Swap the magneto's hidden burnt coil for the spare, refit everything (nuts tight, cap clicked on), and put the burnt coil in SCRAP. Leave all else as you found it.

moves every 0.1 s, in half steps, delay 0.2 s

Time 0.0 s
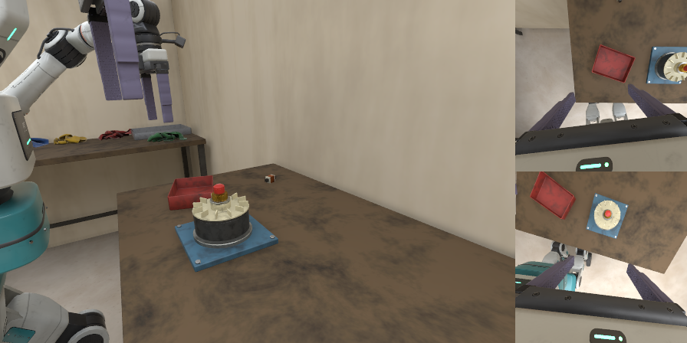C517 R450500354500600500561500421128e415456292 L432516437500600500561500421128e362463461

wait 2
R500502500e501496497 L500502500e499494503
Re502490495 Le499488507
Re505486491 Le500484509
Re505482491 Le500480509
Re506478490 Le501476511
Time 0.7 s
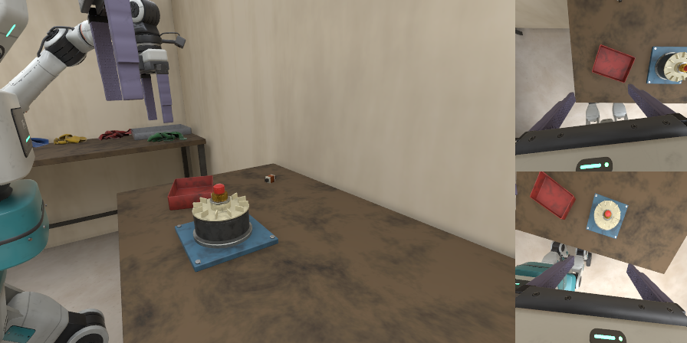C517 R450500354500600500561500421128e415455291 L432516438500600500561500421128e362462462

Re508476489 Le502472513
Re507474488 Le502470513
Re508472489 Le502470513
Re508472489 Le502470513
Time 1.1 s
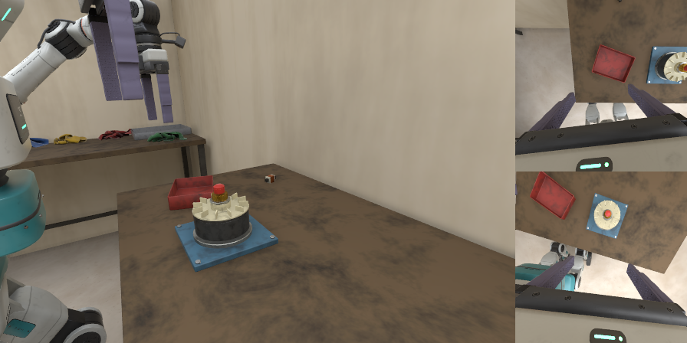C517 R450500354500600500561500421128e417451289 L432516437500600500561500421128e362456464

Re508472489 Le503470510
Re507474492 Le503472510
Re507476492 Le504474507
Re508478494 Le504476507
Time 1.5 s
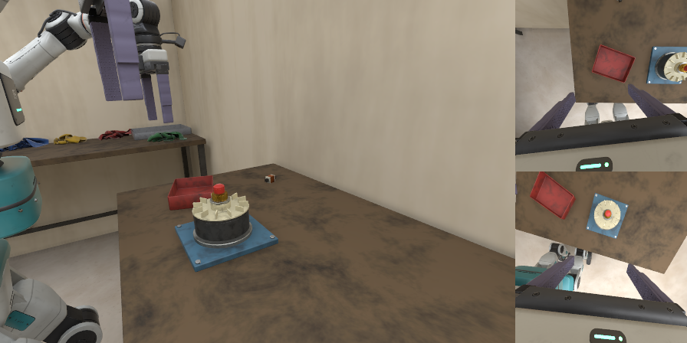C517 R450500354500600500561500421128e419444287 L432516437500600500561500421128e362450466

R500498500e506480495 L500498500e503480505
Re504484496 Le503484505
hold
hold
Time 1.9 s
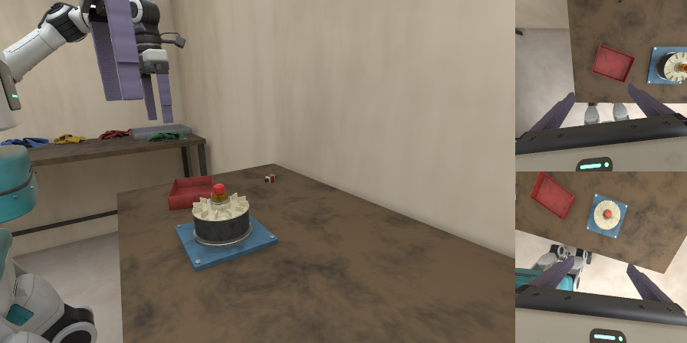C517 R450500354500600500561500421128e420439285 L432516437500600500561500421128e363444468

hold
hold
B500500501
B504500511
B510500527
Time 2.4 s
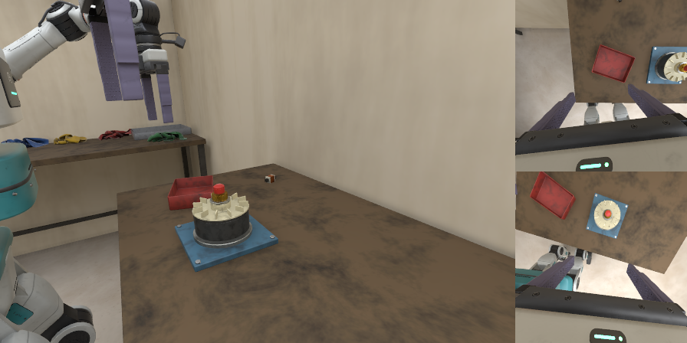C517 R450500354500600500561500421128e420438285 L432516437500600500561500421128e363444468

R502500504 L500500504 B516501544
R503500505 L501502506 B520501555
B521501558
B519501553
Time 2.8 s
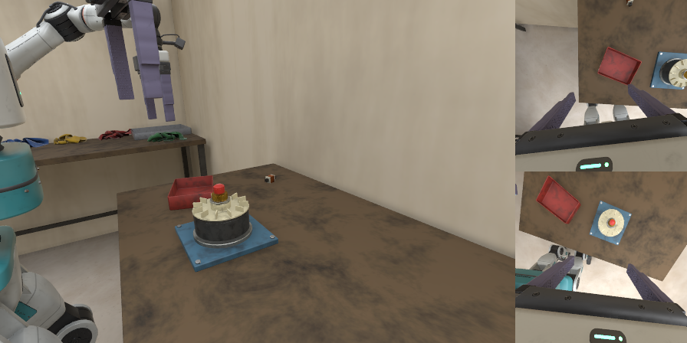C517 R454500364500600500567500425128e430438294 L429516446500600500567500426128e359444472

B514501541
B507500523
hold
R499500494 L502498495
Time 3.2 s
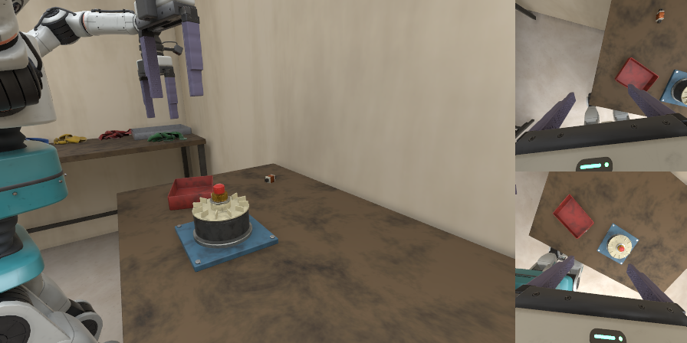C517 R461500389500600500578500437128e447438315 L423516466500600500578500437128e349444479

hold
L500500500
hold
hold
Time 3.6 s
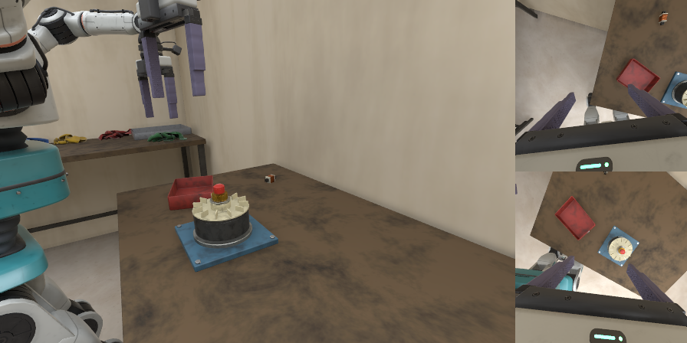C517 R461500389500600500578500438128e448438315 L422516466500600500578500438128e348444479

hold
hold
R498500501500502500500
R496500502501504502500
R496502504504508503500
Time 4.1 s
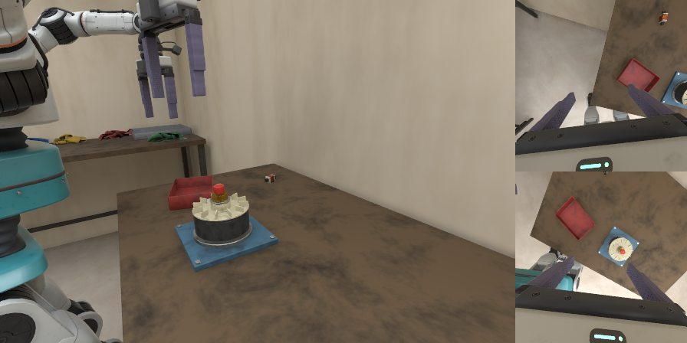C517 R461500389500600500578500438128e448438315 L422516466500600500578500438128e348444479

R494502505506512504500
R490502507507514505500
R487502511506518508500
R486502512507522510500
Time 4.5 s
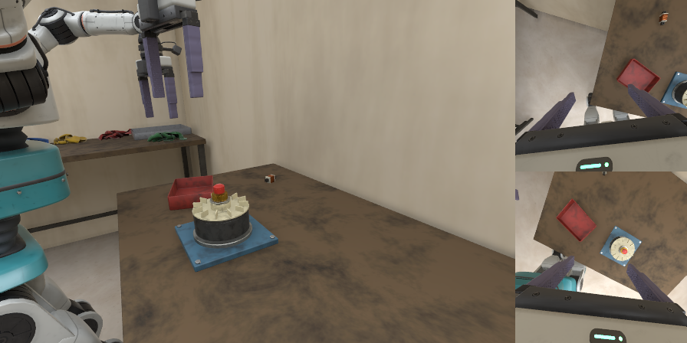C517 R460501390498600503574503433128e448439315 L422516466500600500578500438128e348444479

R485500514509526509500
R483500515510528511500
R481500516512530514500
R480500519511534517500
